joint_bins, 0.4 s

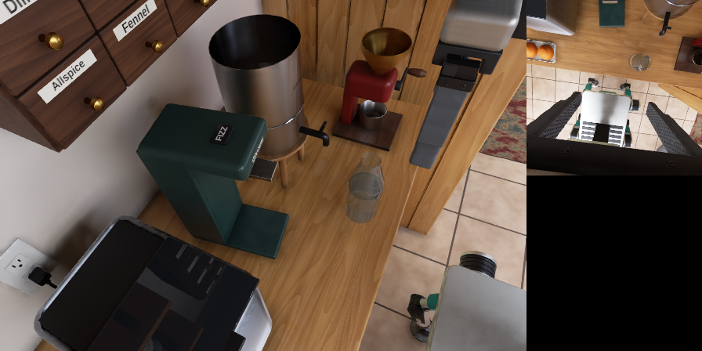R joints 3 7 0 81 0 91 -3, 450 -24 443, 0 0 -100, 0 -100 0, 116. Torso joints 287. Camera 467 317 759, 35 -47 -81, -88 -46 -12

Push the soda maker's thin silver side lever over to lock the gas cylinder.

126 135 131 123 117 114 103 85 128
